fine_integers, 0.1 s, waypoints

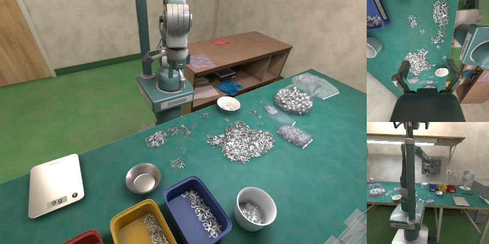R -127 -350 331, 0 0 -100, 0 100 0, 70. Camera -390 -857 680, 38 63 -68, 88 -47 5
-12736,-35003,33069,11,31415,-24,6985

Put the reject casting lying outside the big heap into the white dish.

-12736,-35003,33069,11,31415,-24,6985
